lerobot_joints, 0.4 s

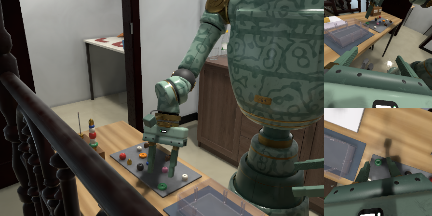R joints 40 7 -38 82 52 -101 -137, 557 -68 63, 34 15 -93, 42 -91 1, 48. L joints -11 46 -10 106 128 -58 106, 355 213 75, 32 -87 -37, -94 -34 -2, 110. Torso joints 354. Base. Camera 1014 400 497, -66 -66 -36, -71 71 -1
{"right_j1.pos": 39.9, "right_j2.pos": 7.0, "right_j3.pos": -37.8, "right_j4.pos": 82.0, "right_j5.pos": 51.9, "right_j6.pos": -100.8, "right_j7.pos": -136.8, "right_grip.pos": 43, "left_j1.pos": -11.5, "left_j2.pos": 46.4, "left_j3.pos": -9.6, "left_j4.pos": 106.1, "left_j5.pos": 127.5, "left_j6.pos": -58.0, "left_j7.pos": 106.4, "left_grip.pos": 100, "t1.pos": 353.8, "forward.pos": 0.0, "left.pos": 0.0, "turn_left.pos": 0.0}

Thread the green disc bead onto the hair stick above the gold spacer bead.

{"right_j1.pos": 39.9, "right_j2.pos": 6.5, "right_j3.pos": -38.2, "right_j4.pos": 81.7, "right_j5.pos": 51.4, "right_j6.pos": -100.2, "right_j7.pos": -136.8, "right_grip.pos": 43, "left_j1.pos": -11.5, "left_j2.pos": 46.3, "left_j3.pos": -9.6, "left_j4.pos": 106.1, "left_j5.pos": 127.6, "left_j6.pos": -58.1, "left_j7.pos": 106.4, "left_grip.pos": 100, "t1.pos": 354.0, "forward.pos": 0.0, "left.pos": 0.1, "turn_left.pos": 0.0}
